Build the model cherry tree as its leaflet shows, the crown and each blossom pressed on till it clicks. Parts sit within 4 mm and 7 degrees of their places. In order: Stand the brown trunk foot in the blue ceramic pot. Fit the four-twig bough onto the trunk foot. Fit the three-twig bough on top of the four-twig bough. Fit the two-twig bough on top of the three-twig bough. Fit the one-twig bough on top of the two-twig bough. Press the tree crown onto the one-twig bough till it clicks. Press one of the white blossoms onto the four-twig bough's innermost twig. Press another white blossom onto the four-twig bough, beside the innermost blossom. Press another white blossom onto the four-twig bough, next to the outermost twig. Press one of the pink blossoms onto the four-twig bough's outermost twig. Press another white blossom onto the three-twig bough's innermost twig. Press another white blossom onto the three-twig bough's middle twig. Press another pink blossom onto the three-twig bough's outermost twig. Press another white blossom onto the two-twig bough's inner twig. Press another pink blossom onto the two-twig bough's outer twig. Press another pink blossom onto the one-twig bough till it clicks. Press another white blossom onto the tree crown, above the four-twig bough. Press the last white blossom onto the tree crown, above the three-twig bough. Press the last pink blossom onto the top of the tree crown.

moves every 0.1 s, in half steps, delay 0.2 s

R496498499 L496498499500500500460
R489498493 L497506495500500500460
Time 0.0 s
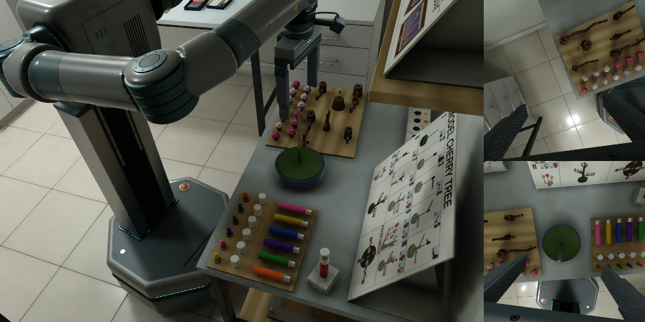C545 R518646447500600500445500417128e455589389 L548635560500600500445500417128e499594625

R477498485 L499520487498502498460
R454498469 L502548472495508493464
R429498451 L506580454492516488500
R406498436 L510606439486524482500
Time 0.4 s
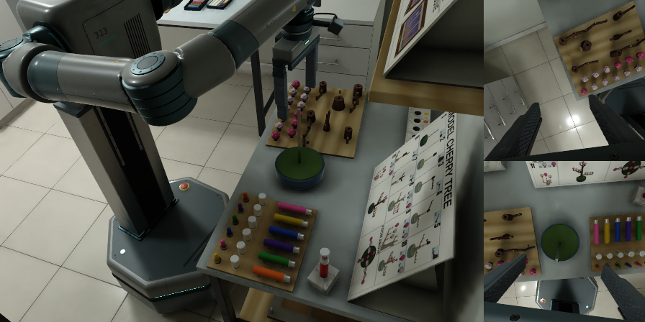C545 R516646445500600500445500417128e455589388 L548637559500600500444500417068e500594625

R392498426 L513620431480530479500
R381498420e411502402 L515628425475536476500
R372498412 L514634421473538473500
R365498408 L513642417471540475500
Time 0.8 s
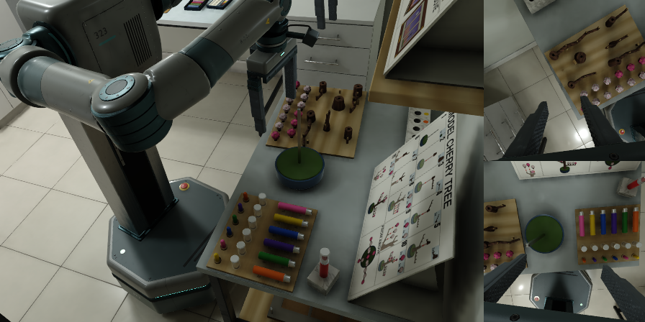C545 R501646435501600500445500417128e445590375 L551655549509599492433500426056e499599626

R361500405 L512644412470538477500
R360500403 L511640416472534479500
R360500403 L508624426475528484500
R360500403 L507602442480520487500
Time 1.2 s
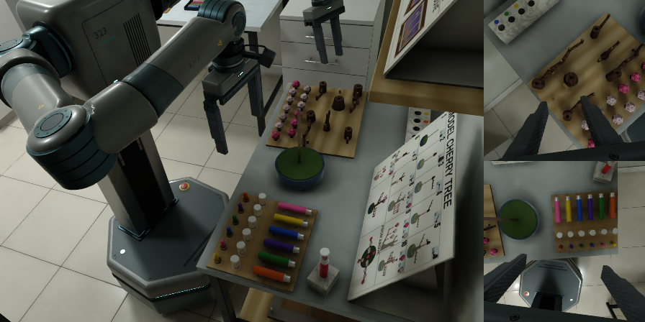C545 R480646419501600500445500417128e427590358 L553679536518595473418499442056e498603627

R359500405 L505572460487512493500
R359498405 L503546476
R360498403e328508455 L503522486497502497500e512518490
R360498403 Le502520498
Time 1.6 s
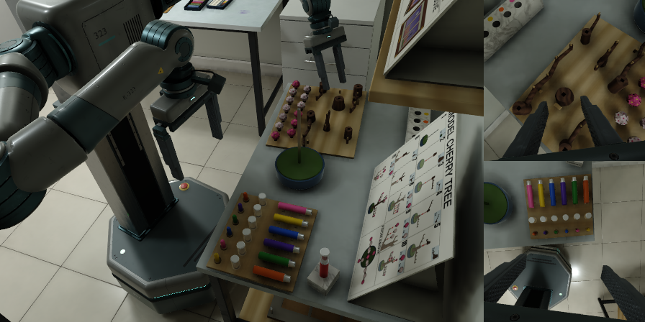C545 R457646403501600500445501417128e402593344 L555696526520590462412499452056e503603622

R360498403
R361498405 L498498502
R363500408
R372500414
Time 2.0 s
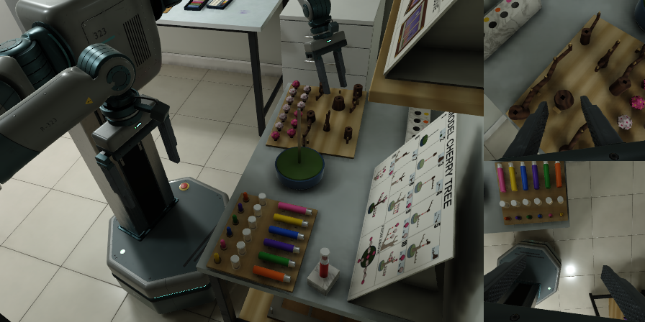C545 R434646386501600500445500417128e371595337 L555698525520590461412499452056e504605621

R392500424
R415498442
R436498457
R455498471
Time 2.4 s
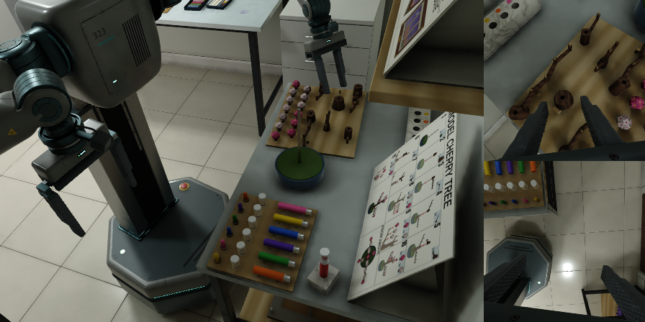C545 R414646372501600500445501417128e341598339 L555698525520590461412499452056e504605621

R475498484
hold
hold
R498500500
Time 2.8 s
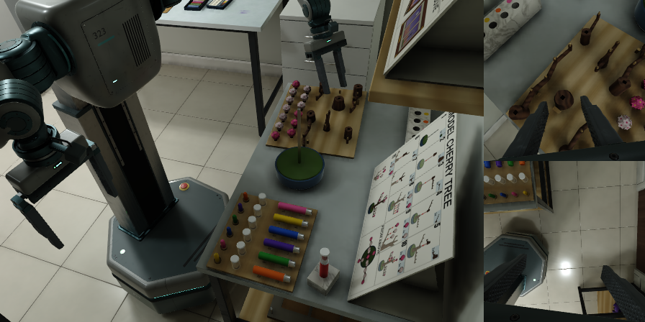C545 R407646367500600500445500417128e329600342 L555698525520590461412499452056e504605621

hold
hold
hold
R498498502
L498496502
R496496501
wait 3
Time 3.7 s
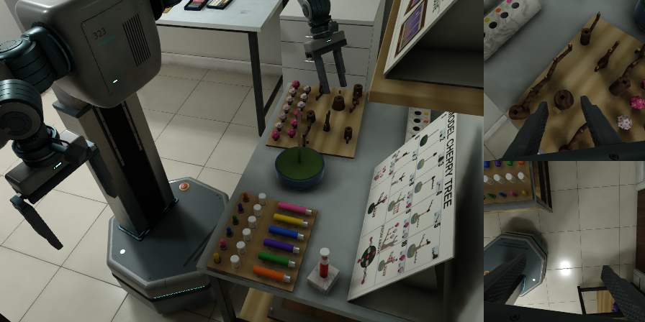C545 R407646367500600500445500417128e329600342 L555698525520590461412499452056e504605621

L501512494
L507526489e519506478
Re505504497 L513550480502500500500e535510465
L516562475e543510454
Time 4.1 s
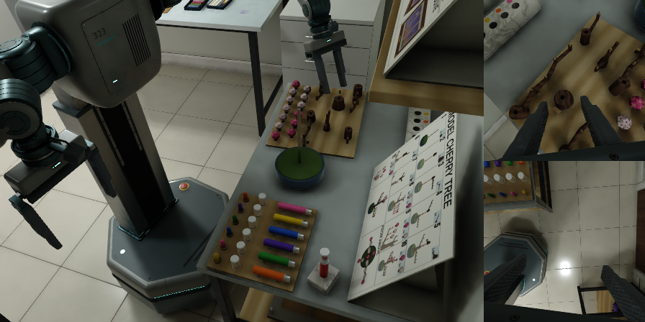C545 R407646367500600500445500417128e329600342 L555698525520590461412499452056e505605621

L514558476e539512455
L510544482500500498500e530506466
R498500502 L504522491e517506479
Re500496500 L501508496500500498460
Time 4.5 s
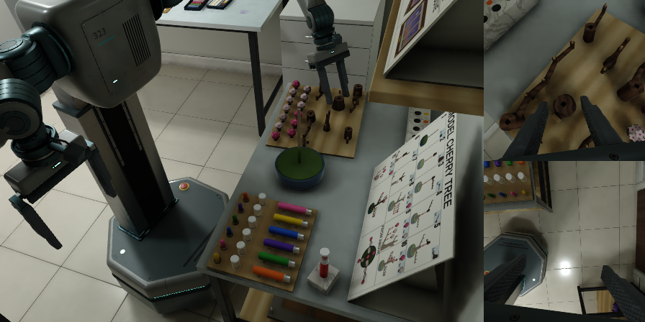C545 R407646367500600500445500417128e329600342 L558707521520590462412499452056e511606615

L498500500500500500460
L498498500500500500460
L498500500500500500490
L498496500500500500490
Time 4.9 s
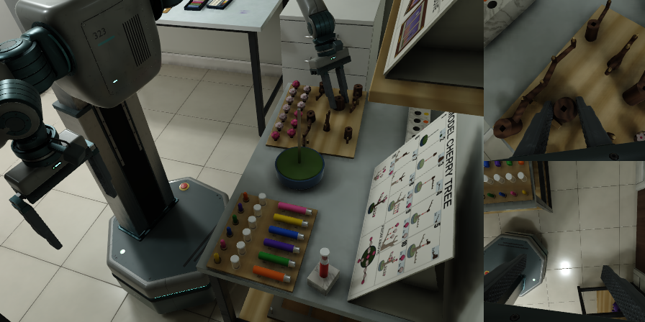C545 R407646367500600500445500417128e329600342 L558710520521590462412500452040e513607612

L498484500500500500490
L498470500
L498452500
R498498502 L493440494
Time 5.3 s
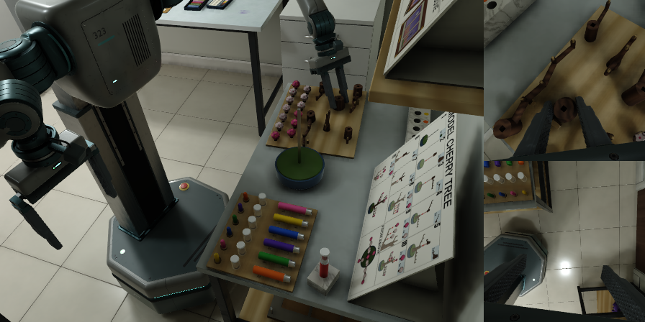C545 R407646367500600500445500417128e329600342 L558708520521590462412500452040e512606613

L487428477
L475418457500502500500
L466406431
L458394413500504500500
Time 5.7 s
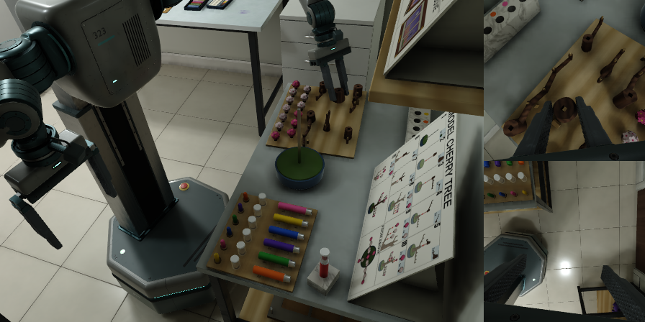C545 R407646367500600500445500417128e329600342 L557698517521590462412500452040e511605614

L453386399
L448384394e545452438
Re500498500 L446384392498502500500e548444425
L445386389
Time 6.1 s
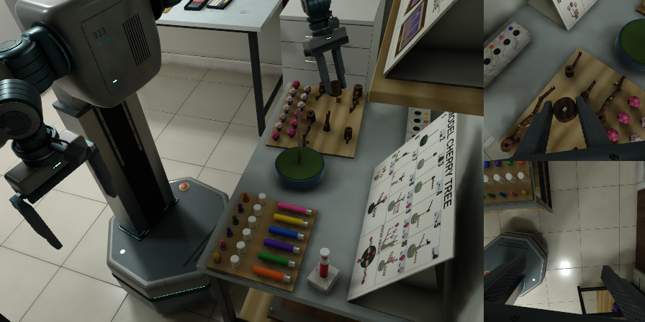C545 R407646367500600500445500417128e329600342 L551682503520590462411500453040e515601610

L440390386498504500500
L436398383
L430404382e543428383
L427408379e537422371
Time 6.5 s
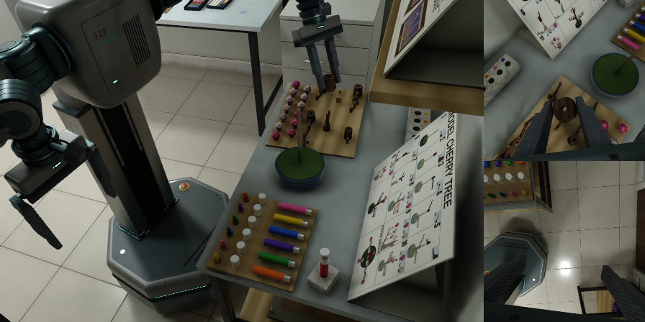C545 R407646367500600500445500417128e329599342 L542663484520590461411500454040e523592597

L422416380e530424367
L420428384500502502500e522432366
L425442395e514444376
L433458413e506454391
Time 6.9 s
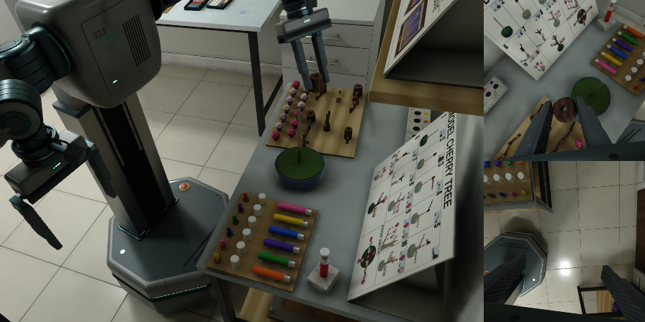C545 R407646367500600500445500417128e329599342 L530648464520590461411501455040e529579576

L450472438
L466486460
L482494480
hold
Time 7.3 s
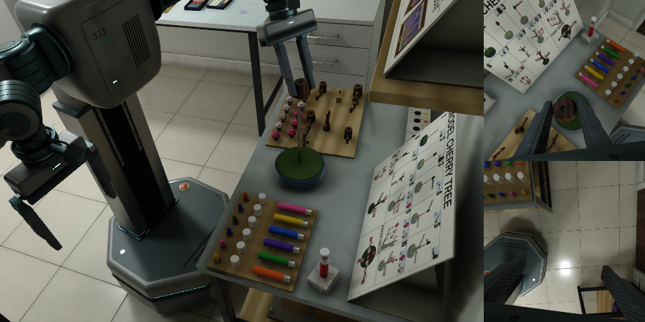C545 R407646367500600500445500417128e328599342 L519642448519590461410500456040e531569555

hold
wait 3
L499498504
hold
hold
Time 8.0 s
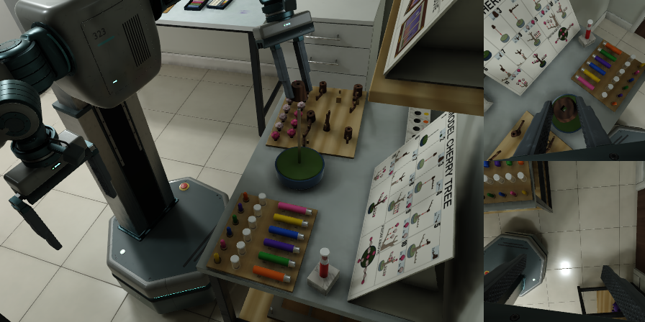C545 R407646367500600500445500417128e328599342 L518641447519590461410500456040e531569554

L501510506500500498500
L501520506
L501530506501500496500
L501532506
L501532506
L501532504
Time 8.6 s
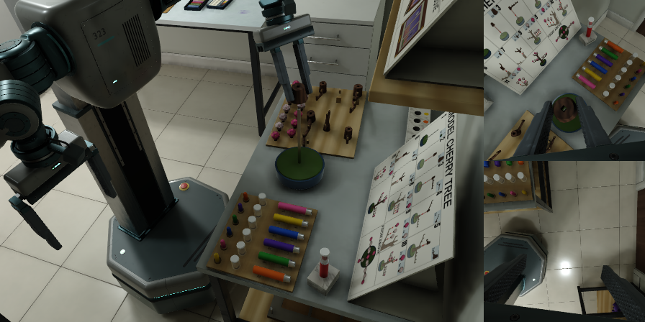C545 R407646367500600500445500417128e328599342 L519644448520590461410501456040e532571554

L499526504
L499520504
L499516504
L500514502
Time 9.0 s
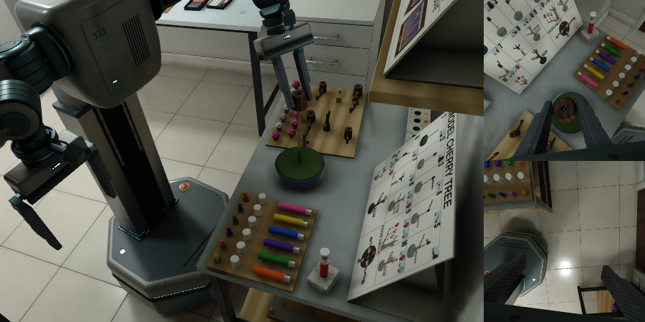C545 R407646367500600500445500417128e328599342 L519650448521590461410502456040e533574553

L500514502
L500514502
hold
L499504504
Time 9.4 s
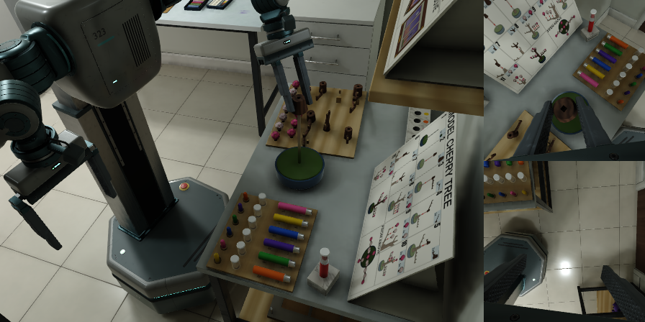C545 R407646367500600500445500417128e328599342 L519653448521590461410501456040e533576553

L499500504
hold
hold
L499514504
L499532504e504514491
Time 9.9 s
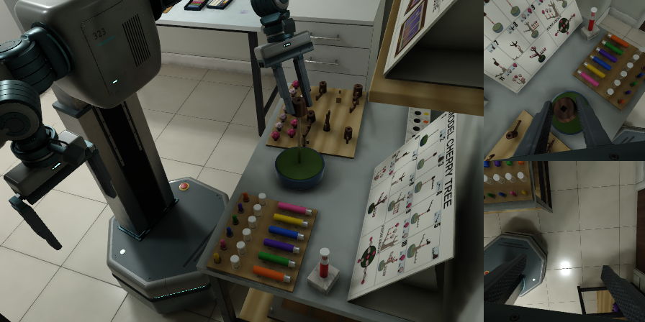C545 R407646367500600500445500417128e328599342 L519654448521590461410502456040e534577552

L499558504
L499578504
L499592504
L499598504
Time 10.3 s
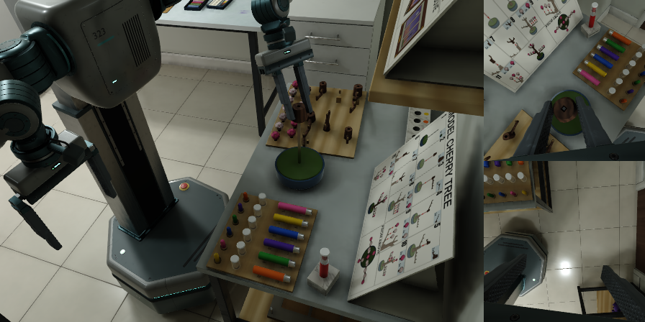C545 R407646367500600500445500417128e328599342 L519662448521590461410501456040e535581551

L499600504e509564477
L499600504
L499600504500500498500
L499598504
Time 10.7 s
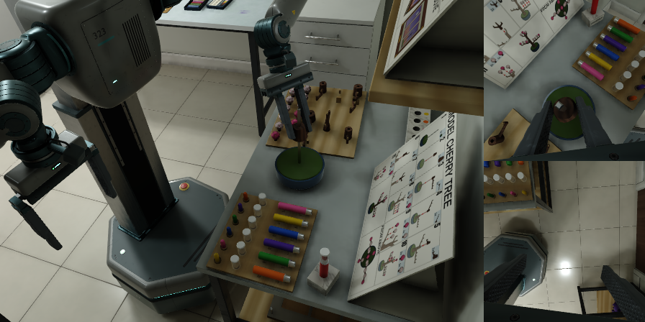C545 R407646367500600500445500417128e328599342 L519677448521590461410501456040e537590549

L499592504
L499580504e503552486
L499558504
L501536504
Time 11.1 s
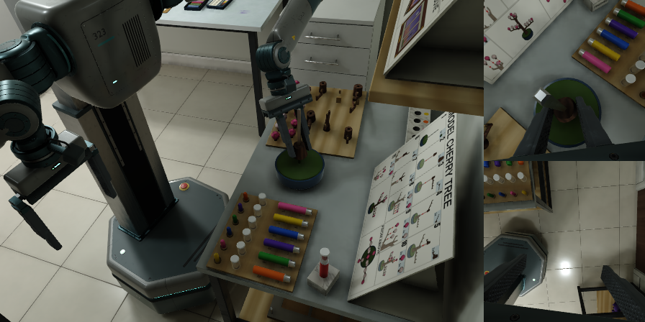C545 R407646367500600500445500417128e328599342 L519695448521590461410502456040e538603546

L501518504
hold
hold
hold
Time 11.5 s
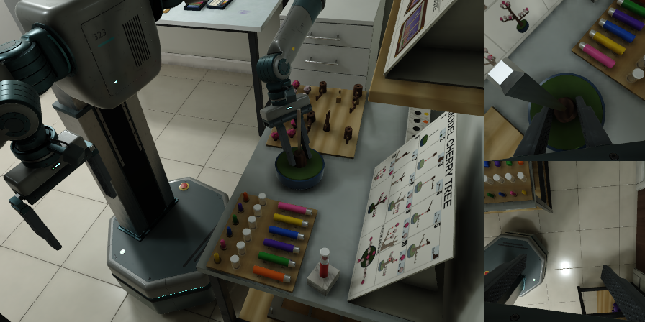C545 R407646367500600500445500417128e328599342 L519700448521590461410502456040e538606545

L499500504500500500516
hold
hold
hold
L499492504
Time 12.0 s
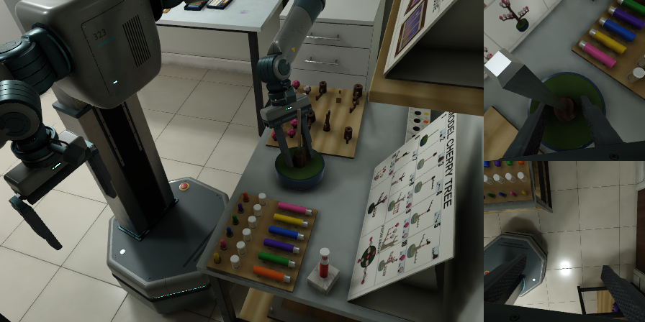C545 R407646367500600500445500417128e329599342 L519700448521590461410502456056e538607546

L496480509
L494466517
L492452527
L497446540500502500500
L508448557500506500500
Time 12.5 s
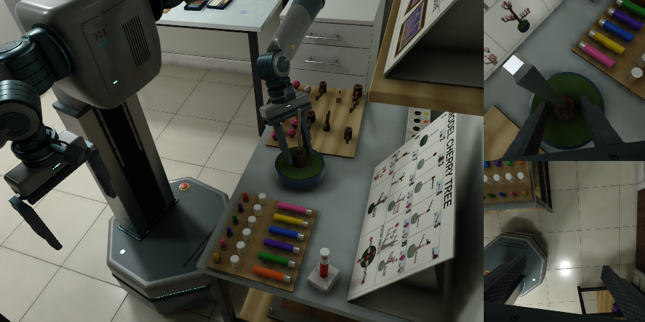C545 R407646367500600500445500417128e328599342 L518698449521590461410502456056e538605547

L526452578500510500500e486458597
L543460600500514500500e476458632
L562466616500518500500
L574474625500522502500
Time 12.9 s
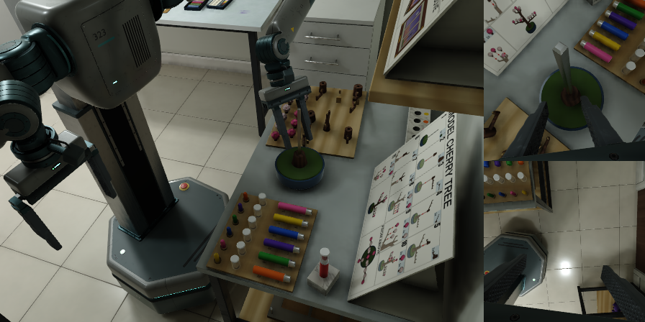C545 R407646367500600500445500417128e328599342 L520688459520590460409502459056e536597563

L584480628500524502488
L590486629500526502500
L594494628500526500500e433522635
Re504500499 L596498628498526500500
